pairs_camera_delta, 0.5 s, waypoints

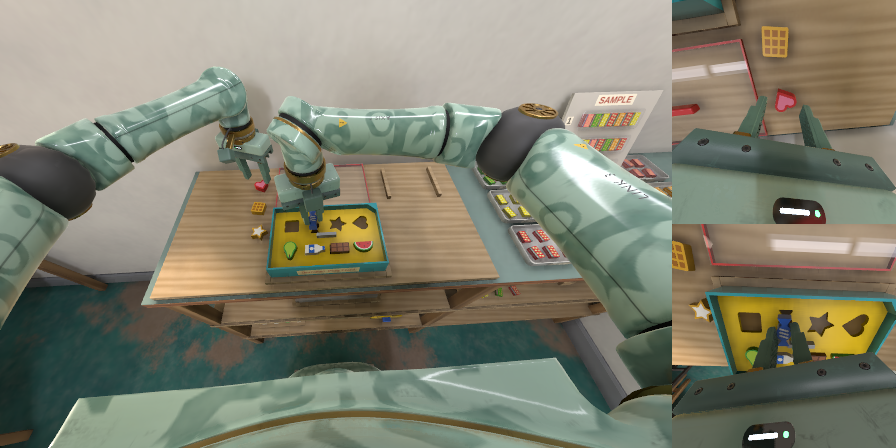R -52 -16 495, 0 56 83, 95 -27 18, 19. L -209 -127 593, 0 56 83, -96 -23 16, 46. Base. Camera 488, 0 -56 -83

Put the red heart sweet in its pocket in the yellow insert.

R: position x=+1 y=+4 z=+6 rotation rx=+0.2 ry=-0.2 rz=+0.1 grip=-5 | L: position x=-4 y=+0 z=+7 rotation rx=+0.3 ry=-1.0 rz=-0.8 | base forward=+0 left=+0 turn_left=+0.0
